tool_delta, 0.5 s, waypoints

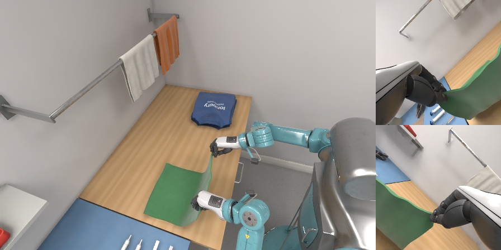R 79 705 534, -39 91 11, -88 -41 23, 0, tips 12 48 123, 21 43 123, 3 52 127. L -1 705 304, -37 91 17, 83 40 -38, 0, tips 15 -36 125, 21 -49 125, 5 -47 125. Base. Camera 1730, -4 69 72, 100 6 0

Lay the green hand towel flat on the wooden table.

R507399538524500500500t507532481i496480488m503484491 L507599538477500500500t505458477i496526485m500512492 B500500500
